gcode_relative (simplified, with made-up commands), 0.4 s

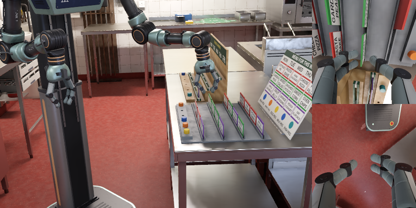R 277 -241 169, 0 0 -100, -2 100 0, 26, tips 0 -22 146, 12 21 147, -12 21 147. L 520 373 98, 11 10 -99, -73 -67 -15, 22, tips 0 20 146, 12 -19 147, -12 -19 147. Base. Camera 1351 -905 594, -63 70 -35, 75 66 -4

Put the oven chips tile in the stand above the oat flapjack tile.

T1 G91 G1 X-0.3 Y0.2 Z0.1 A0.0 B0.0 C0.0 S25.8
T2 G91 G1 X6.2 Y1.9 Z-4.2 A0.0 B0.0 C0.0 S21.5
